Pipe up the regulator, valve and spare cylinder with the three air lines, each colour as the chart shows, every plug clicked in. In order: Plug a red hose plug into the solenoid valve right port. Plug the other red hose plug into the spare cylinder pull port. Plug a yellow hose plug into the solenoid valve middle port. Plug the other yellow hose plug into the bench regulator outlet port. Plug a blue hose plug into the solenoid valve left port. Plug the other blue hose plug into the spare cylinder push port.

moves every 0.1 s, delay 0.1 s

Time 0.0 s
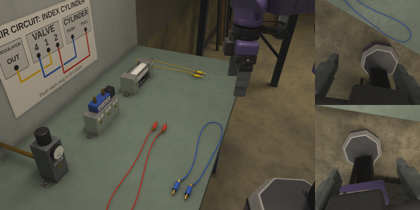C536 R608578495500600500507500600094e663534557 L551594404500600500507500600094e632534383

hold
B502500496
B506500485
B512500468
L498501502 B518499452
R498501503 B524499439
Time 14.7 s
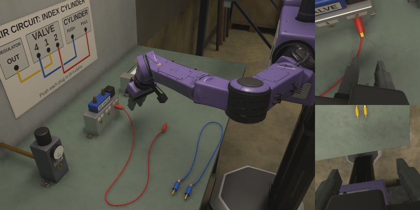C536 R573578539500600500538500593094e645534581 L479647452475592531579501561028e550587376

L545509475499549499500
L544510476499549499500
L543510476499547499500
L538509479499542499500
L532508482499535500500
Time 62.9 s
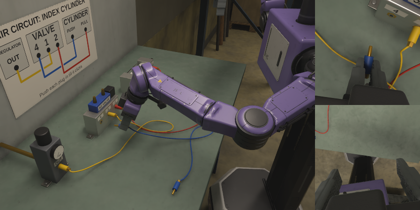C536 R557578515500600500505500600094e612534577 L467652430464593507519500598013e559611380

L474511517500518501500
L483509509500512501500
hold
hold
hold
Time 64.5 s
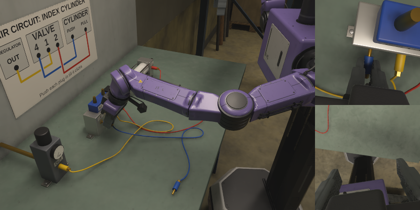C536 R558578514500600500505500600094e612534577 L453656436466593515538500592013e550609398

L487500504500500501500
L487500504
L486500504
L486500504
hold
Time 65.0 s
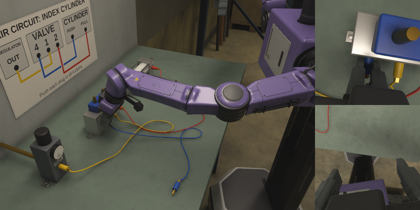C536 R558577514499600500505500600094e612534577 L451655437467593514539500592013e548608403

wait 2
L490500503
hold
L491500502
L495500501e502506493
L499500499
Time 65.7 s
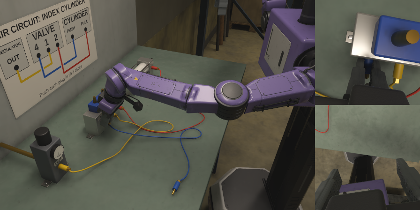C536 R559577514499600500505500600094e612534577 L451655437467593514539500592013e548607405

L501500498
L502500498
L502500499
L502500498
hold
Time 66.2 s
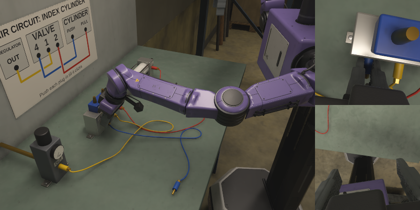C536 R557578515500600500506500600094e612534577 L451656437465593515539500592013e549610400

hold
R501500499
hold
hold
L501500498
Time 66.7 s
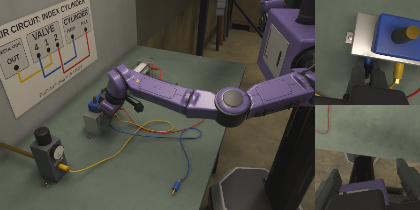C536 R557578515500600500505500600094e612534577 L451656437465592515539500592013e549610400

L500500499500499499515
R501499500
L500500499
L500500501500500500500
hold
L500499501
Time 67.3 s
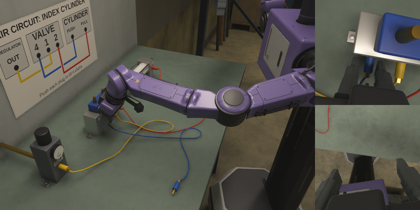C536 R557578514500600500505500600094e612534577 L451656437465593515538499593028e549609400

R501500500
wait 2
L500500500
hold
L501498500
L507488497
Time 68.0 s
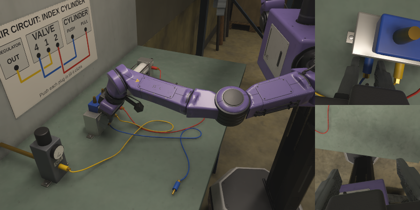C536 R557578515500600500505500600094e612534577 L451655437465592515538500592028e549609400

L515476491500497500500
L531472477500485500500e516498454
L547475462500472500500e526500439
L560485449500460499500e536500431
L567493441500454499500e541496433
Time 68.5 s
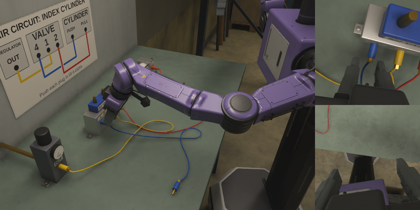C536 R557578515500600500505500600094e612534577 L460648430462592509523500597028e556609383

L570501438500450499500e545495439
L572506437500449499500e546492446
L573510437500448499500e548491452
L573511437500448499500e549488457
L571511438500449499500e548488463
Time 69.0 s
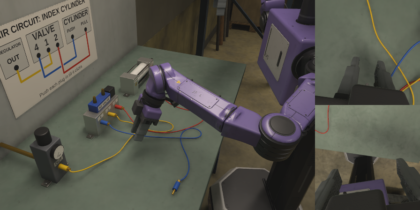C536 R557578515500600500505500600094e612534577 L487648406465592485459499591028e574606362

L568511440500451498500
L560510447500457498500
L550508456500464498500
L537506468500473499500
L525504479500482499500
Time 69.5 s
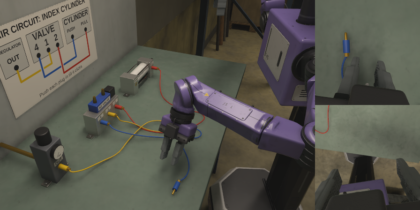C536 R557578514500600500505500600094e612534577 L509652387478593469417499556028e587602353

L514502488500489499500
hold
hold
hold
hold
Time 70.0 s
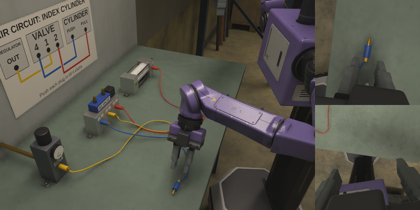C536 R557578515500600500505500600094e612534577 L515652381484593466409500542028e592601351

L498512495
L496524490
L495532488500501500500
L495532489
L497527492
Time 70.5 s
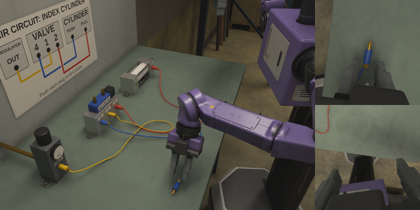C536 R557578515500600500505500600094e612534577 L514659379485593466409500542028e592602351

L498523495
L499515498
hold
L500503500
hold
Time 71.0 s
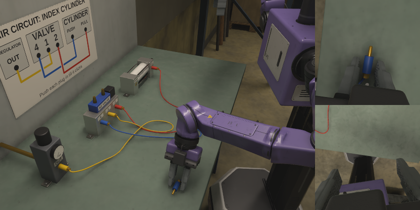C536 R557578515500600500505500600094e612534577 L513666377484593466409500542028e592603351

hold
L500501500500500500472
hold
hold
hold
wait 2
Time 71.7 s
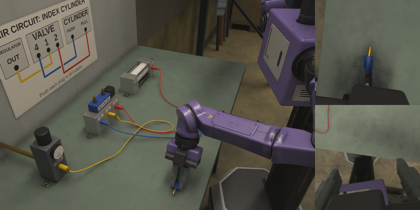C536 R557578515500600500505500600094e612534577 L513666377484593466409500543013e592603351

L498487505500502500500
L497473513500505500500
L493459533500512500500e488498505
L491454554500520500500e478500510
L487460573500526500500e466505517
L485471584499529500500
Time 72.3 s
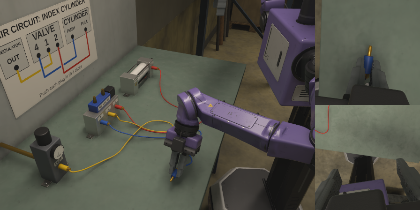C536 R557578514500600500505500600094e612534577 L512656385481593468414500551013e589602352

L483484590500530500500
L483494592500531500500e450511537
L483500593500531500500e451514542
L484503594500530500500e453515546
L484504595500530500500e455514551
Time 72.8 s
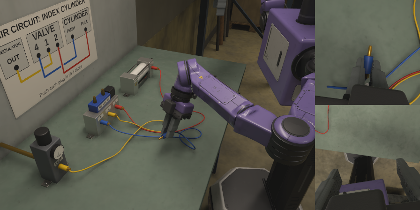C536 R557578514500600500505500600094e612534577 L505649418470593477441501580013e572605363

L483504595501530501500e459513555
L483505595501531501500e463512558
L483505594501530501500e468513561
L483505595501530500500e472513565
L483504595501530500500e477511567
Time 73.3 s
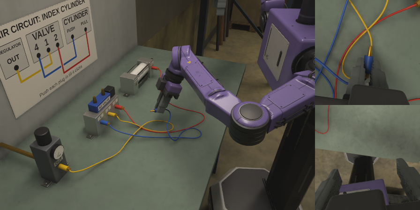C536 R557578514500600500505500600094e612534577 L499651458464593492481501598013e553611390

L483504594501530500500e482509569
L483504590501530501500e487507569
L483505579501527501500e492504563
L483507564501525501500e497504552
L481509544501521501500e500504538
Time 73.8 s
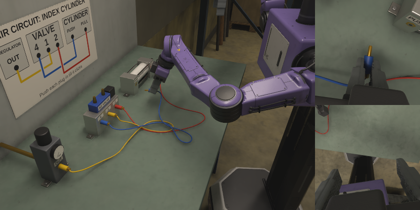C536 R557578515500600500505500600094e612534577 L493653490464593505516501599013e548613412

L479511527501518501500
L483509513501513501500
L489506505
hold
hold
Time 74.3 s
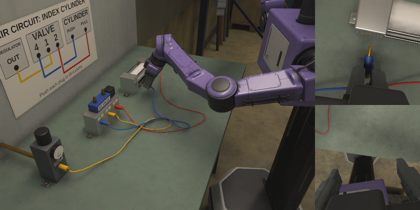C536 R557578515500600500505500600094e612534577 L487656502466593514538500592013e548614423

hold
hold
L494500498499499499500
L490499497499499497500
L487498499
L487499501499500498500
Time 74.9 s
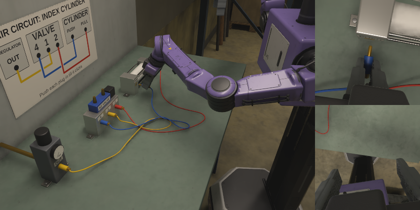C536 R557578514500600500505500600094e612534577 L485656502466593514538500592013e548614424

L488499503
L488499504
L487500505
L486501505
L485501505
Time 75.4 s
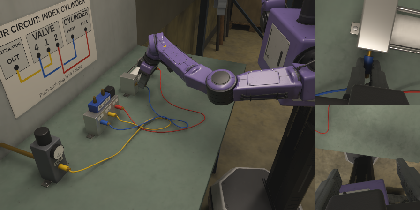C536 R558578514500600500505500600094e612534577 L480655503469594513539500592013e548611430

L485501505
hold
L486501504
hold
hold
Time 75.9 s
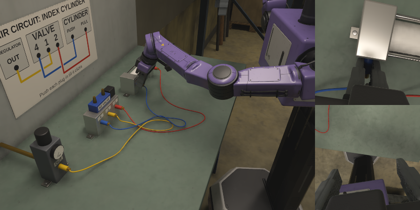C536 R559577514499600500505500600094e612534577 L479655503470595512539500592013e549609434

hold
L495501501e500506495
L499501499
L501501498
L502501498
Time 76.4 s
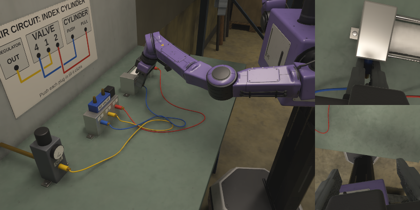C536 R558578514499600500505500600094e612534577 L479655503469594512538501592013e549610433

hold
L502500499
L502500498
hold
hold
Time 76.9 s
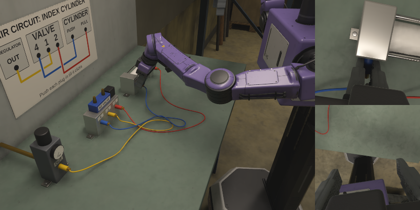C536 R557578515500600500505500600094e612534577 L479656503468594513538500592013e548611430

hold
L501500499
L500500499500500499515
hold
L500500499
hold
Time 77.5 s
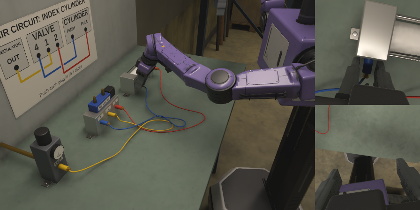C536 R557578514500600500505500600094e612534577 L479656503468594513539500592028e549611430

hold
hold
hold
hold
L506487497
L515474494500500500522
